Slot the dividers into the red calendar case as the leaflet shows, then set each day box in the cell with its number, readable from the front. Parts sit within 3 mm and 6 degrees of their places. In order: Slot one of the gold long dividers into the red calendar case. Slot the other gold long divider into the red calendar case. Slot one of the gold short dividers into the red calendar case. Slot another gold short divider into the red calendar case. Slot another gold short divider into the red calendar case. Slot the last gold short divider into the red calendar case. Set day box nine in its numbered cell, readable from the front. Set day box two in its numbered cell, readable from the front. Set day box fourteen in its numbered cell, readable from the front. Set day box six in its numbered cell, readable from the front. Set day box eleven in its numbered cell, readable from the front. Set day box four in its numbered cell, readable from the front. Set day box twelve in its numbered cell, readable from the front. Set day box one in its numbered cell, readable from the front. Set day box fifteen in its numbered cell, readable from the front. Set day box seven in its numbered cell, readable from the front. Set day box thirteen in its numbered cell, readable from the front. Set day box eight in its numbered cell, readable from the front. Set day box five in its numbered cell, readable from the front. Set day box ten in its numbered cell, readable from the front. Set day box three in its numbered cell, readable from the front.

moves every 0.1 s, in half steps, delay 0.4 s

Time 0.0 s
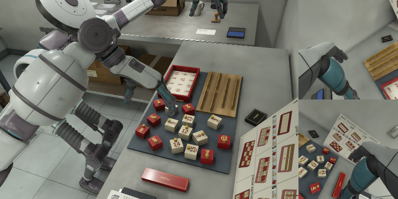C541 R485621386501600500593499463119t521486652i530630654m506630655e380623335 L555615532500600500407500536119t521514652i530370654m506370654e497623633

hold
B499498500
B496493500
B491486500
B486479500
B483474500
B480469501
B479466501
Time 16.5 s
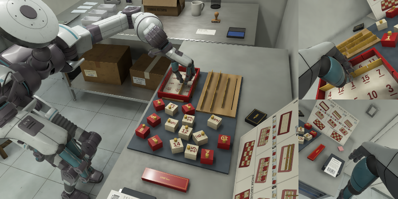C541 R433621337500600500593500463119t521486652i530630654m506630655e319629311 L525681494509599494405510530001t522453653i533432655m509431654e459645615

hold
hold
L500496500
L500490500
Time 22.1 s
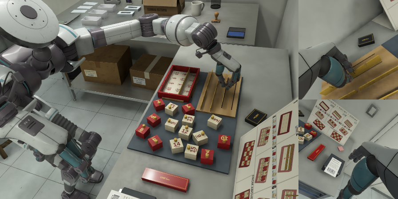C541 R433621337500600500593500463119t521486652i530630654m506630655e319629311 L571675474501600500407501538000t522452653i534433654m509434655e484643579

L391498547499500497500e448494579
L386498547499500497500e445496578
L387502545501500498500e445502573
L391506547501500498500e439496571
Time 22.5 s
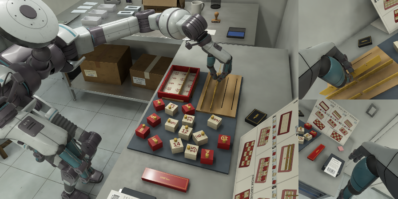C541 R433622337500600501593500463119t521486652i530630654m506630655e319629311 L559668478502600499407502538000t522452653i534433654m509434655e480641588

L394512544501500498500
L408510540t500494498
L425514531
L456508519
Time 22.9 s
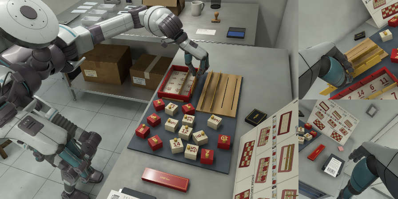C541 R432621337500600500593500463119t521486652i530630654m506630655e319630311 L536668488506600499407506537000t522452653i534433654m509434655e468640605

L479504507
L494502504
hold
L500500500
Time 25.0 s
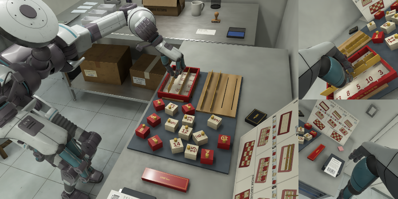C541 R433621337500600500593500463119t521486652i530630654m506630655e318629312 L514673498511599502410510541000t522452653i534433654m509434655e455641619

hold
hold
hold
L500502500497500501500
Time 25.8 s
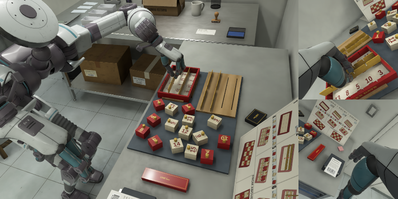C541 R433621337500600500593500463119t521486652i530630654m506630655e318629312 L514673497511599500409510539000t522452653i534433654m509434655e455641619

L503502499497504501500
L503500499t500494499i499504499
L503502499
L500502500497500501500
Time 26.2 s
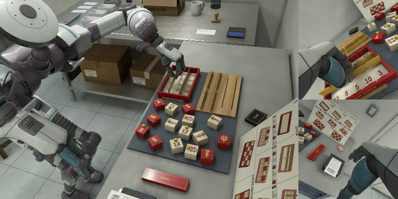C541 R432621337500600500593500463119t521486652i530630654m506630655e318629312 L514674497511599497409511540000t521452653i534433654m509434654e453641620

L498504504497498501500
hold
L497502501500498500500
hold
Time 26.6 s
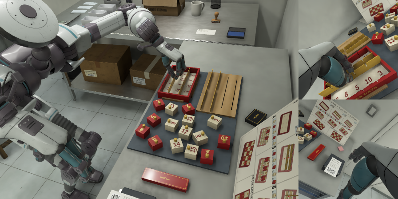C541 R433621337500600500593500463119t521486652i530630654m506630655e318629312 L514675497510599496410511541000t521452653i534433655m509434654e453641620

hold
Lt500492498i499504498m500504498
L502504501t501487496i498506497m500506497
L500508500
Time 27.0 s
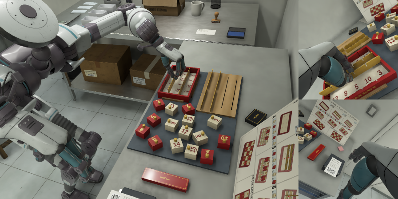C541 R433621337500600500593500463119t521486652i530630654m506630655e318629312 L514675498510599495409511540000t521452653i533433655m509434655e452642621

L500510500t501487496i499507498m499507497
L500510500
L500510500
L500512500
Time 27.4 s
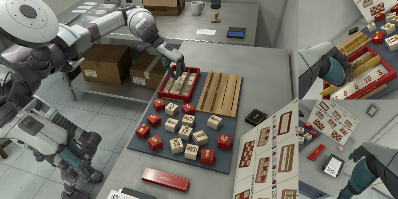C541 R433621337500600500593500463119t521486652i530630654m506630655e319629312 L514676498510599495409511540000t521451653i533433654m509434655e452642621

L500510500
L500510500
L500510500
L500510500
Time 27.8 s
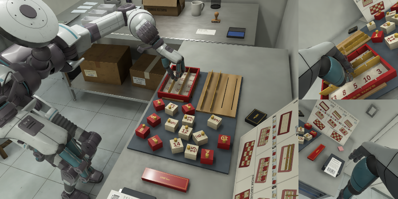C541 R433621337500600500593500463119t521486652i530630654m506630655e319629312 L514678498510599495409511540000t521451653i534433655m509435655e452642621

L500510500
L500510500
hold
L500502500499500502500
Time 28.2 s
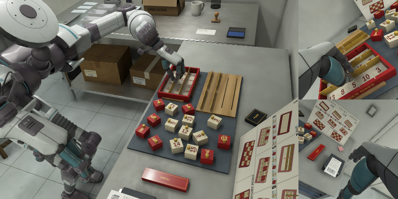C541 R433621337500600500593500463119t521486652i530630654m506630655e318629312 L514680498510599495409511540000t521451653i534433655m509435655e451643621

hold
hold
Lt500490497i499505498m500505498
Lt500497499i500502499m500502499
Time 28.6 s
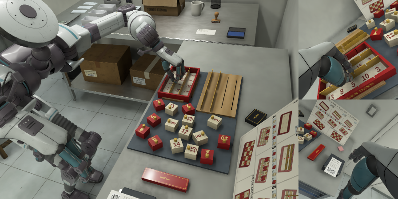C541 R432621337500600500593500463119t521486652i530630654m506630655e319629312 L514681498510599495409511540000t521451653i534433655m509435655e451643621

Lt500501500i500499500m500499500
hold
Lt500501500i500499500m500499500
Li500499500m500499500
L500502500t500503500i500497500m500497500
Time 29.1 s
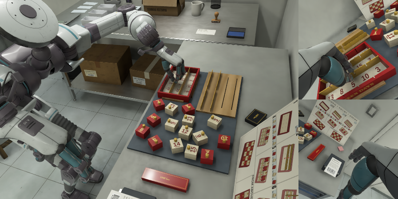C541 R433621337500600500593500463119t521486652i530630654m506630655e319629312 L514681498509599495409511540000t521452653i534433655m509434655e451643622

Lt500507500i500494500m500492500
Li500494500
Lt500503500
hold
hold
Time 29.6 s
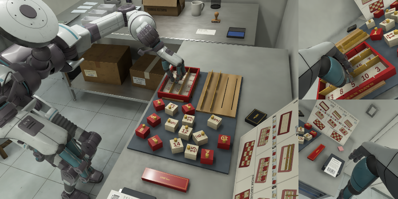C541 R433621337500600500593500463119t521486652i530630654m506630655e318629312 L514681497509599495409510540004t521455653i534430655m509431655e451643622

L500498500
L500492500
L500482500
L502462501e504482497
L506446501
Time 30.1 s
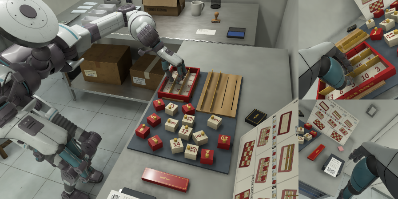C541 R433621337500600500593500463119t521486652i530630654m506630655e319629312 L514681498509599495409510540014t521460654i534425655m509425655e451643622

L523448498
L545464495501498503500
L577482493503498504500
L602496491502498505500
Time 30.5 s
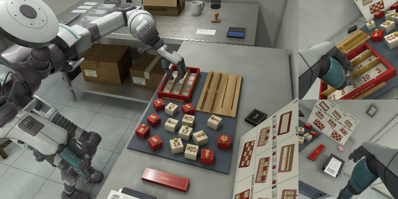C541 R433621337500600500593500463119t521486652i530630654m506630655e319629312 L514677498509599495409510540014t521459654i534425655m509425655e451642621

L620502491502498505500e549500455
L624504491502498505500
L624510491504498506500
L622524490505496507500
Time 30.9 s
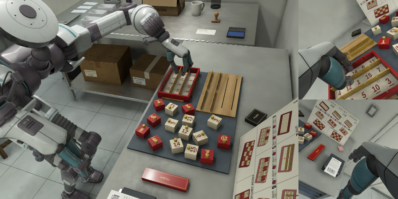C541 R432621337500600500593500463119t521486652i530630654m506630655e319629311 L523669497508600496409509539014t521459654i534425655m509425655e457640617

L608528492e545508444
L585524494e531504459
L552512498
L525504499
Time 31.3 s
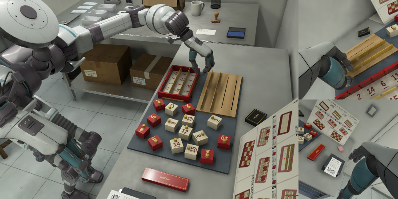C541 R433621337500600500593500463119t521486652i530630654m506630655e319629311 L548670495502600498408503538014t521459654i534425655m509425655e468641606

L509500500
hold
hold
L500500500
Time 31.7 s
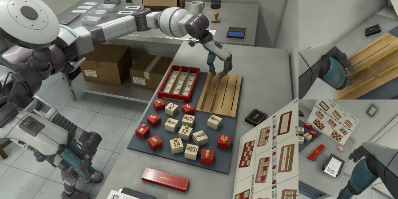C541 R433622337500600500593500463119t521486652i530630654m506630655e319630311 L566675494499600500407499537014t521459654i534425655m509425655e475642596

L500500500
L500508500
L499516502
L499526502
L500528500
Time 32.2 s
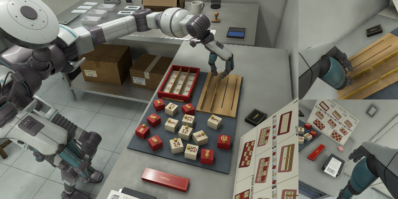C541 R433621337500600500593500463119t521486652i530630654m506630655e319630311 L567675494501600499407501537014t521459654i534425655m509425655e475642595

L500524500
L500516500
L500508500
hold
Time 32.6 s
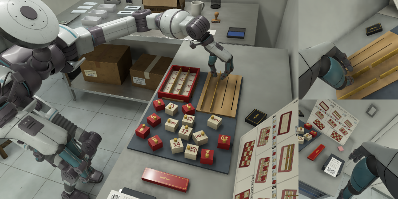C541 R433621337500600500593500463119t521486652i530630654m506630655e319630311 L567678494501600500407501537014t521459654i534425655m509425655e475644596

L500500500t500496500i500502500m500503500
Lt500493500i500505500m500506500
Li500506500
Lt500494500i500506500m500506500
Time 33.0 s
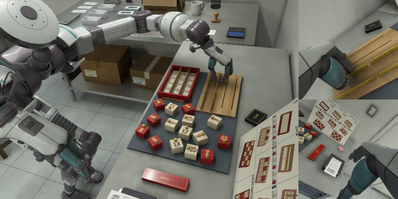C541 R433621337500600500593500463119t521486652i530630654m506630655e319630311 L567682494501600500407501537014t521459654i534425655m509425655e475645596

Lt500495500i500506500m500506500
Lt500498499i500502499m500502499
Lt501495498i499502499m500502498
Lt501492497m500502498
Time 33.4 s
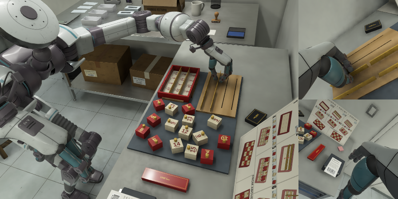C541 R433621337500600500593500463119t521486652i530630654m506630655e319630311 L567682494501600500407501537004t521454654i534429655m509430655e475645596

Li499503499
Li499504499m499504499
L500492500m499504498
L500482500
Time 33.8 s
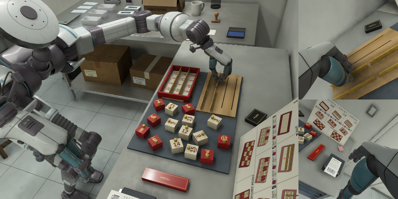C541 R433621337500600500593500463119t521486652i530630654m506630655e319630311 L567682494501600500407501537000t521452653i534432655m509433655e475645596

L498458499
L496442500500496500500e505474494
L487442505500486500500e500472500
L475454510500474500500
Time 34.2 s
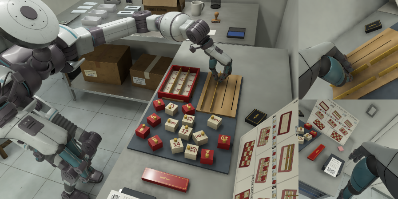C541 R433621337500600500593500463119t521486652i530630654m506630655e319630311 L567681494501600500407501537000t521451653i533432655m509433655e475645596

L458474518500458500500
L447492523501442498500
L439500526501434498500
L436502527503430499500e505492494
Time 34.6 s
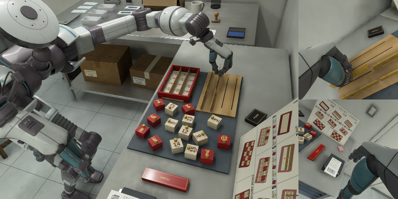C541 R433621337500600500593500463119t521486652i530630654m506630655e319630311 L566671494501600499406501533000t521451653i533432655m509433654e475641596

L434502526504430500500e511490486
L435502524504430500500e516490477
L440500524504434500500e516484477
L442502523506436501500e514456476
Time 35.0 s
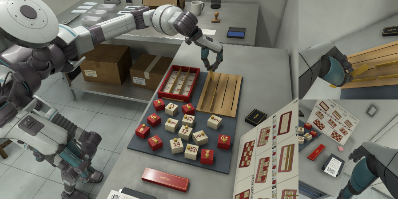C541 R433621337500600500593500463119t521486652i530630654m506630655e319629311 L556668499503600499400502496000t521451653i533432655m509433654e474640598

Re500502500 L451504519505446503500e509432482
Re500502500 L462502515505456503500e502410483
Re501506498 L466510515505462504500e496412485
L469504514504464502500e495414482
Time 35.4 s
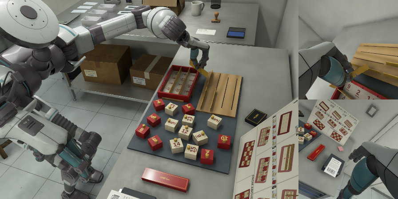C541 R433621337500600500593500463119t521486652i530630654m506630655e319630311 L543668504504600500414504449000t521451653i533432655m509433654e475637596

L464508514504462502500e494418480
L461508517504460502500e493422477
L469506514501466503500t500493498m500502499e494442480
L483502507501480503500e495462487
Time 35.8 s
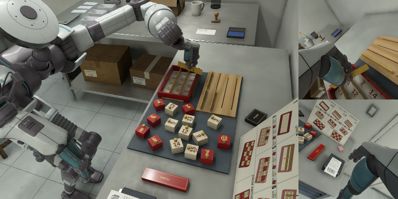C541 R433621337500600500593500463119t521486652i530630654m506630655e319630311 L534669508503600504436505423000t521451653i533432655m509433654e476622593

L494502504501492503500
hold
hold
hold
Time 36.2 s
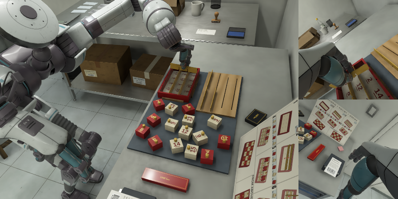C541 R432621337500600500593500463119t521486652i530630654m506630655e319629311 L526670511503600505459506409000t521451653i533432655m509433654e474607589

L500500500502498501500
L503504499502496501500
L506506496500494500500
L506508496500494500500
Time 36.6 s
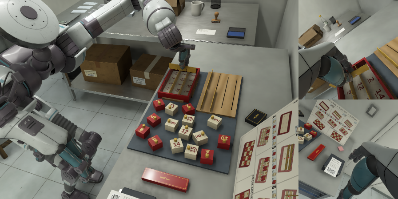C541 R433621337500600500593500463119t521486652i530630654m506630655e319630311 L526670512501600506462506408000t521451653i533432655m509432655e474605588

L506506496
L504506497502498501500e503490488
L502504496503500504500
L502502496501502503500
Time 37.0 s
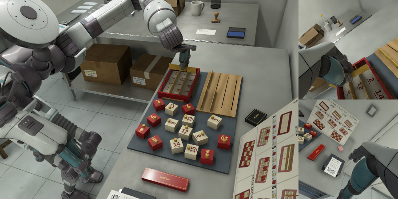C541 R433621337500600500593500463119t521486652i530630654m506630655e319630311 L526671511501600507464506407000t521451653i533432655m509432655e475605587

L501502498501504503500
L499502497501506503500
L499502497501506503500
L499502497500506500500
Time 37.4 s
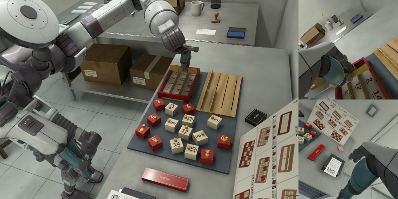C541 R433621337500600500593500463119t521486652i530630654m506630655e319630311 L527672511500600508466507406000t521451653i533433655m509432655e476604585

hold
L500502500499496497500
L499504502497490496500
L499504502499492497500
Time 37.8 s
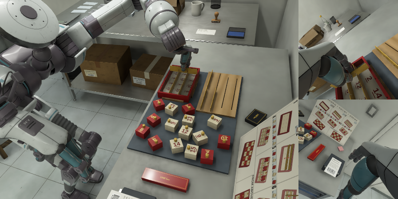C541 R433621337500600500593500463119t521486652i530630654m506630655e319630311 L527673510498600508463507408000t521451653i533432655m509432655e476604584

hold
hold
L500500500
L500496500
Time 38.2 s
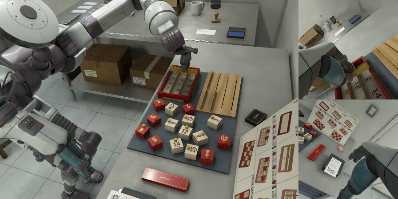C541 R433621337500600500593500463119t521486652i530630654m506630655e319630311 L527673510500600507465507407000t521451653i533433655m509432655e476604585

L500492500
L500494500502498501500e500492496
L501496503504498502500e500486491
L501496503505498503500e499480488
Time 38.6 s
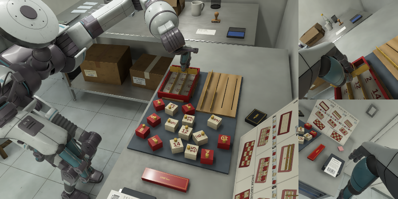C541 R433621337500600500593500463119t521486652i530630654m506630655e319630311 L527673510500600508466507406000t521451653i533433655m509432655e476604585

L501496503e498482490
L500500500504500502500
L500504500
L500506500501500503500
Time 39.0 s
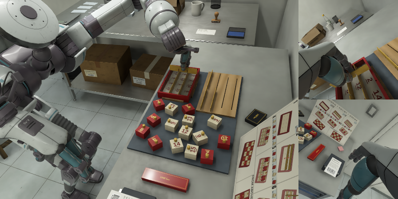C541 R433621337500600500593500463119t521486652i530630654m506630655e319630311 L527672511499600510467509406000t521451653i533433655m509432655e476602583

L501504498500502504500
L501502498501504503500
L499502497501504503500
L500502496501506503500
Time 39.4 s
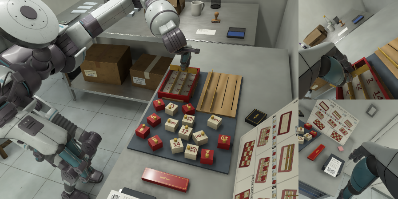C541 R433621337500600500593500463119t521486652i530630654m506630655e319630311 L527672511498599511467510406000t521451653i533433655m509432655e476601582

L500502496501506503500
L500502496502508501500
L499502497500504500500
L498504499499494497500
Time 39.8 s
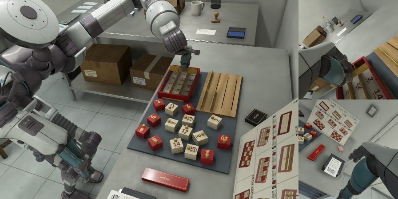C541 R433621337500600500593500463119t521486652i530630654m506630655e319630311 L527672511496599512464510407000t521451653i533433655m509432655e476601582

L499504502497486496500
hold
hold
hold
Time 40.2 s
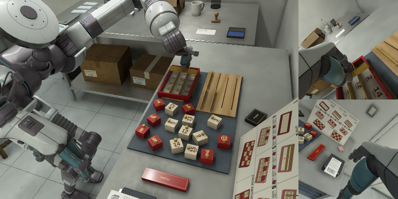C541 R433621337500600500593500463119t521486652i530630654m506630655e319630311 L527673510496599512461510408000t521451653i533433655m509432655e476601581

L499504502499500497500
L499506502495500496500
L498506504495500496500
L500508504497502496500
L501508503499504497500
